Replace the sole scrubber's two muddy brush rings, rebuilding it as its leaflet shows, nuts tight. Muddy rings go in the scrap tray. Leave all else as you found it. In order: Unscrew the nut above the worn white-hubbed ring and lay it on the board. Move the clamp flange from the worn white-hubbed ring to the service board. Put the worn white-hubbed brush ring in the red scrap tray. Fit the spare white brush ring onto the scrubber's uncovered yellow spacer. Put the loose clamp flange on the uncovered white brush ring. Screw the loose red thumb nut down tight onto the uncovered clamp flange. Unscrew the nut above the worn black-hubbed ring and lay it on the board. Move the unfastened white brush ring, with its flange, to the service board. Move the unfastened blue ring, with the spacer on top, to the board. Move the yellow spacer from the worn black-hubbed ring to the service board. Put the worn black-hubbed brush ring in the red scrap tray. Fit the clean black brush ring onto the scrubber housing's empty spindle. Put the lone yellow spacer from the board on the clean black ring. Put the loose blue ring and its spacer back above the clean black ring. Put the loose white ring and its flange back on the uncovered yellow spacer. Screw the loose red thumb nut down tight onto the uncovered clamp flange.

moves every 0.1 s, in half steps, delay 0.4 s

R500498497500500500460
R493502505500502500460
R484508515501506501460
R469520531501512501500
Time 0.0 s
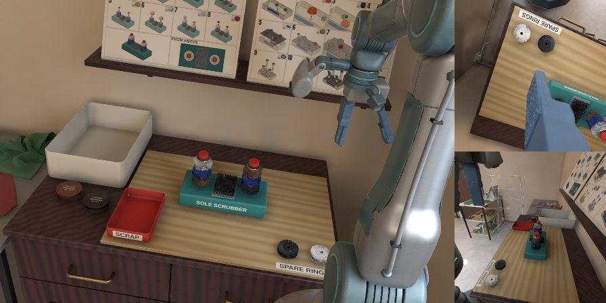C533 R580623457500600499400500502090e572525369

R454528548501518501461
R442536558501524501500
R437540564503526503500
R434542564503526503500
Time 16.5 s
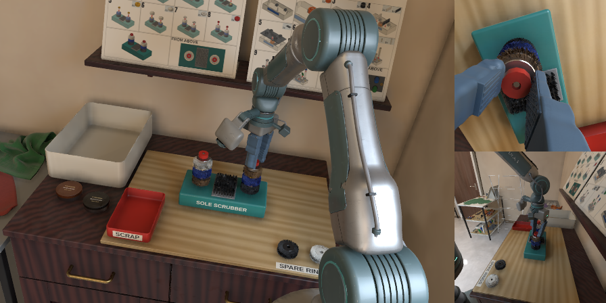C533 R538676503496600496446495416027e556555430

R513496504501388499500
R510496507501388499500
R509496508501388499500
R506496508501390499500
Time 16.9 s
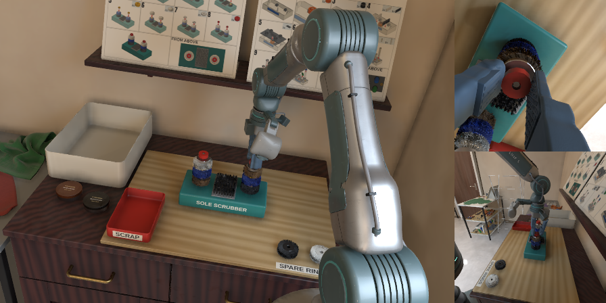C533 R541676503500600495524495403027e556555430

R503496508501396499510
R502496504501434499500
R501498499503476500500
hold
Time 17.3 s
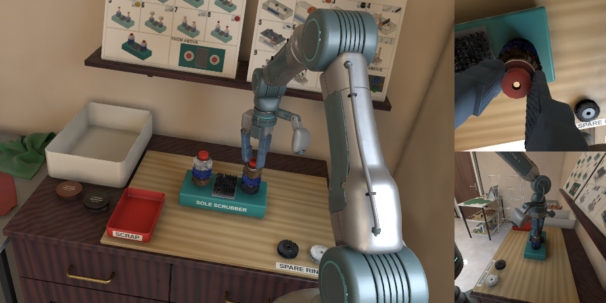C533 R543676505504600497588495452027e556556430

hold
R503498497500510500500
R505498494500526500500
R505496488500562500500
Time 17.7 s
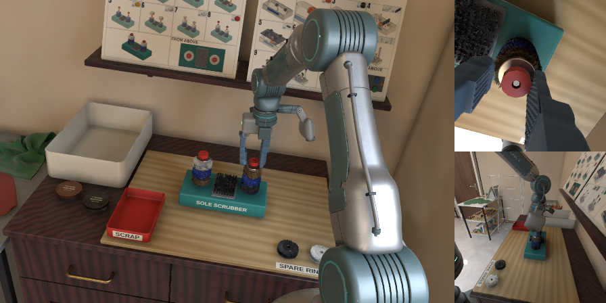C533 R544675506505600500600495500037e556555430

R499496483500598500500
R493496483500616500500
R489498485500620500500
R487498488500620503500
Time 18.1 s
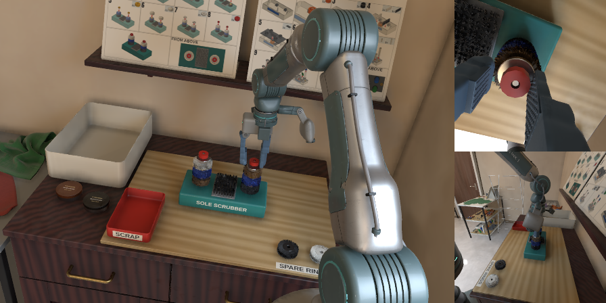C533 R544676506505600499599495491037e556555430

R485498489500620503500
R484496494499620501500
R483496498500620500500
R485498502501620501500
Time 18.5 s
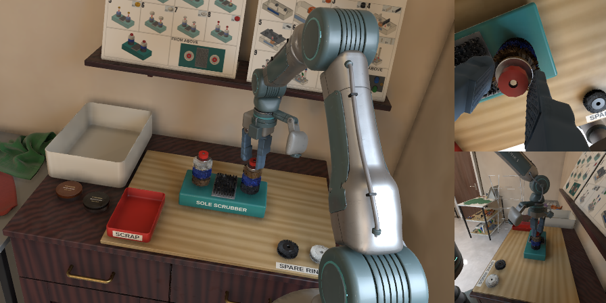C533 R543675503504600496564495423037e556555429

R486498504501618501500
R488498508500618503500
R489498512500620503500
R495498514501620501500
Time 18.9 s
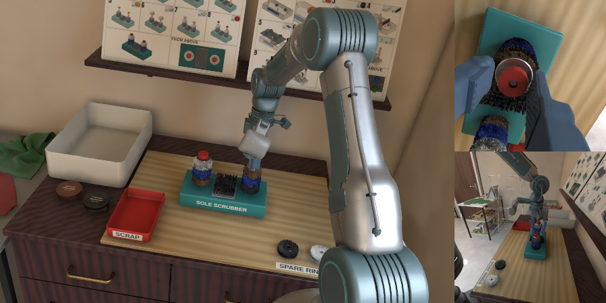C533 R539675502499600495470495405037e556555429

R498496514501620501500
R501496514501620501500
R504496514501612501500
R507498507501580501500
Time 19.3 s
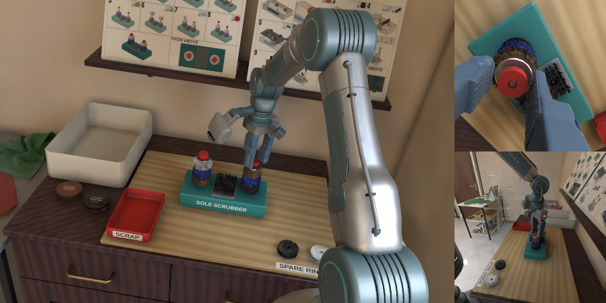C533 R536676504496600497412495452037e555555429

R510498501500542500463
R508498497500516500500
hold
hold
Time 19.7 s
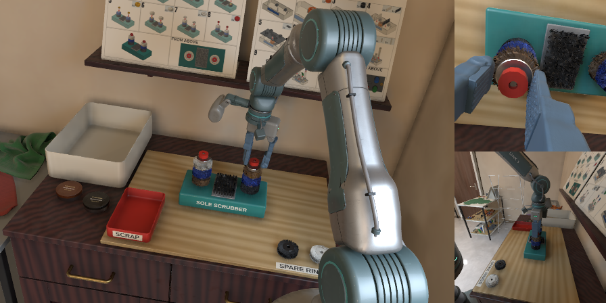C533 R536675508495600502407495536037e555556430

hold
hold
R500496492500454500500
R498496487501408499500
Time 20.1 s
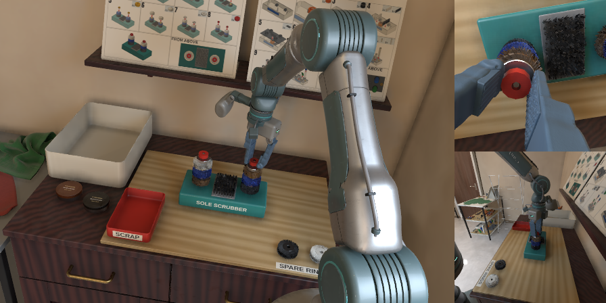C533 R537676508496600503416495554027e556555430

R501496484501390499500
R503496484499390499500
R505496486499388499500
R508498485499388499500
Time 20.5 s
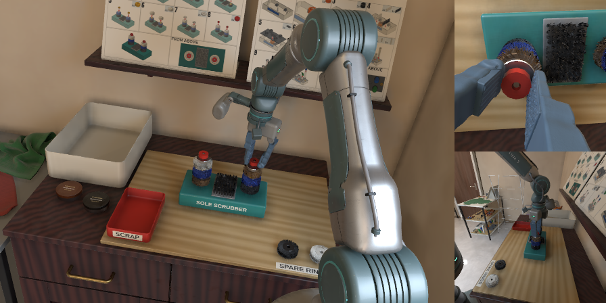C533 R537675507495600502406495533027e556555430

R509498487500388497500
R511498488500388497500
R512496492500388497500
R514496494501390499500
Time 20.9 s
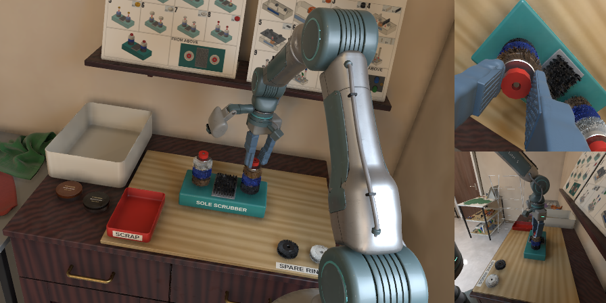C533 R537675504495600498411494454027e556555429

R514496496501390499500
R514496499501388499500
R513496501501388499500
R513496504501388499500
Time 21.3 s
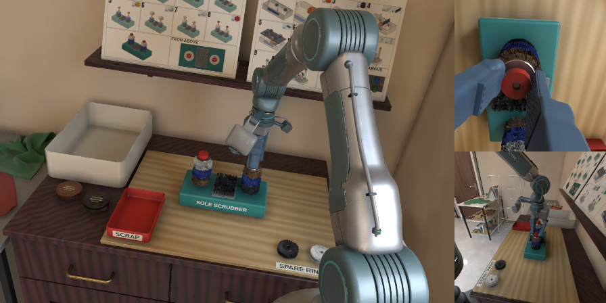C533 R539675503498600495474495404027e556555429

R510496507501388499500
R507496507501388499500
R506496508501390499500
R503496508501396499510
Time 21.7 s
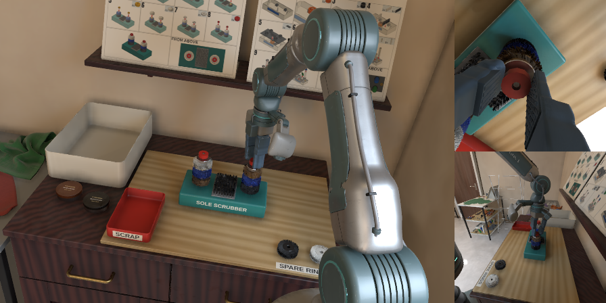C533 R542675503502600495552495415027e556555430

R502496504501434499500
R501496499501476499500
hold
hold
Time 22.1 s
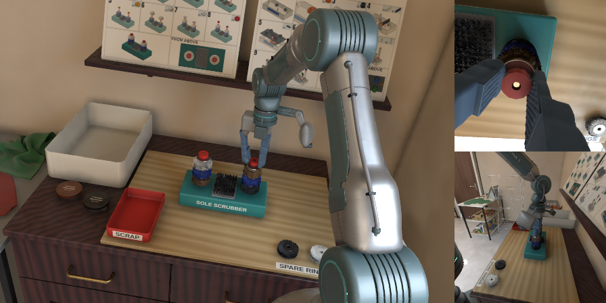C533 R544675506504600498598495480027e556555430

R503498497501510501500
R505498494501526501500
R504498487500564500500
R499498483500598500500
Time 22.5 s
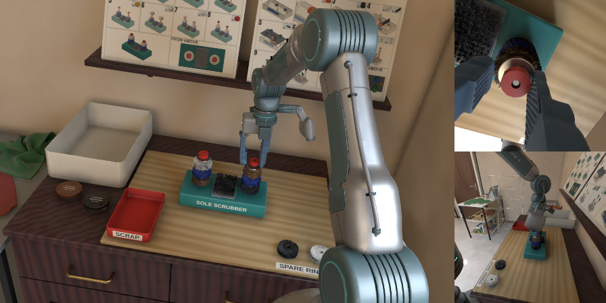C533 R544675506505600499600495500037e556555430

R493498483500616500500
R491496483500620500500
R488496486500620500500
R485496489500620503500
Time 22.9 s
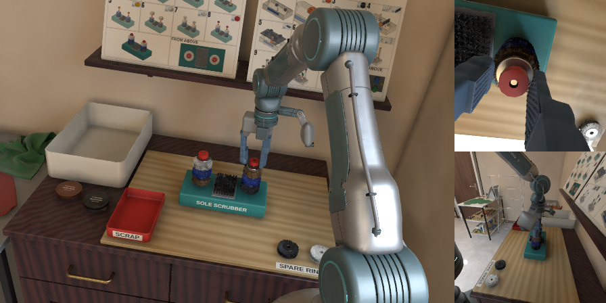C533 R544675505505600498594495468037e556555429

R483498495500620503500
R483498498499620501500
R483498501500618500500
R485498505501618501500
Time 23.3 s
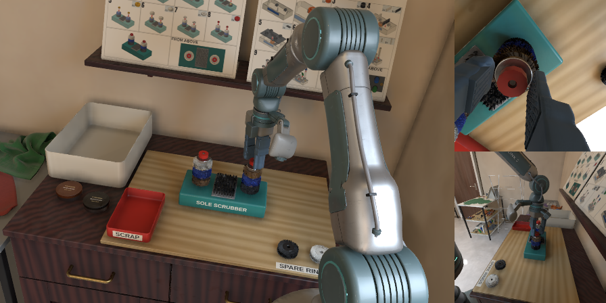C533 R542675502502600495535495407037e556555429

R486496509501620501500
R492496512500620503500
R495498514500618503500
R498498514501618501500
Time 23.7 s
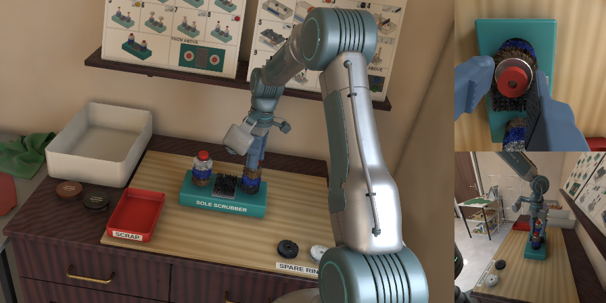C533 R537675503498600496441495419037e555555429

R501498514501620501500
R504496514501614501500
R509496508500580500500
R510498501500542500463
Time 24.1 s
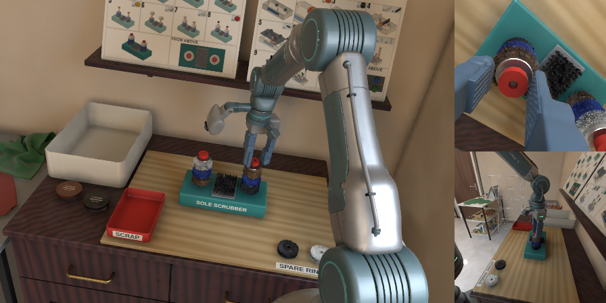C533 R536675505495600499402495483037e556555430

R508498497503516500500
R503496497503504500500
hold
hold
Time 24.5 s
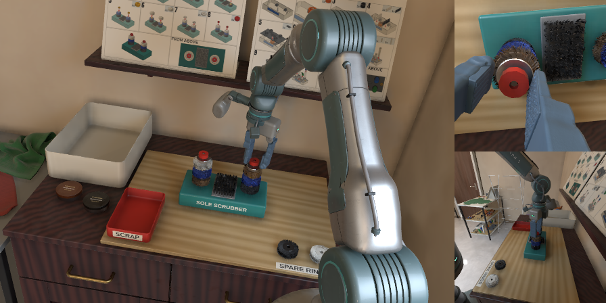C533 R537675508496600502413495550037e556556430

R503496497
hold
hold
R500496492499454499500
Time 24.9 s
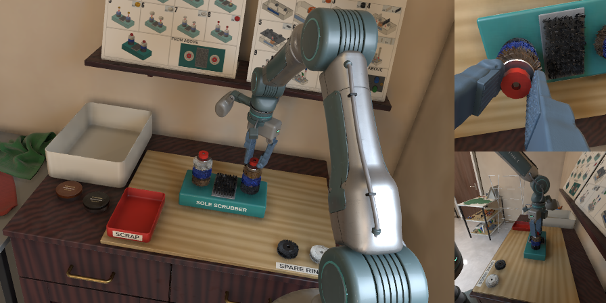C533 R537675508495600503416494553027e556555429

R498496487499408499500
R501496484499390499500
R502496483499390499500
R505496486500388497500
R508496485500388497500
R509496487500388497500
